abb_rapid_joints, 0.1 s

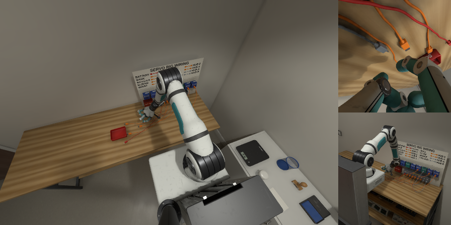R joints -5 63 93 -111 -45 35, 593 212 65, 0 66 -75, 0 75 66, 36, tips 0 28 100, 17 -6 147, 16 20 108, -15 18 106, -17 -6 147. Torso joints 875. Camera 11 164 949, 53 -19 -83, -33 -95 0
MoveAbsJ [-4.9,62.7,93.2,-110.9,-44.6,34.9], vmax, fine, tool0;
g_MoveTo 35.9;
Set_thumb [0.0,28.3,99.6];
Set_index [17.2,-6.0,147.1];
Set_middle [15.9,19.9,107.7];
Set_ring [-15.5,18.5,106.4];
Set_little [-17.5,-5.8,146.6];
Set_torso [874.8];

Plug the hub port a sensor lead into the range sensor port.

MoveAbsJ [-4.8,63.3,92.5,-111.6,-44.8,35.1], vmax, fine, tool0;
g_MoveTo 35.8;
Set_thumb [0.0,28.2,99.7];
Set_index [17.0,-5.8,146.9];
Set_middle [16.1,20.8,107.3];
Set_ring [-15.4,18.5,106.7];
Set_little [-17.6,-5.7,146.6];
